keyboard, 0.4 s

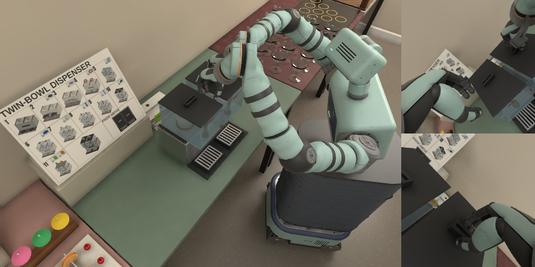R 61 701 831, -2 100 0, -79 -2 61, 13, tips 13 25 104, 20 51 105, 5 51 105. L 33 585 616, 0 100 0, 78 0 -63, 26, tips 13 -20 105, 20 -58 105, 5 -59 105. Base. Camera 1807, 1 78 62, 100 -1 0

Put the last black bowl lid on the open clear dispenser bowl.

R> f7 x13 thumb -1 0 0 L> x1
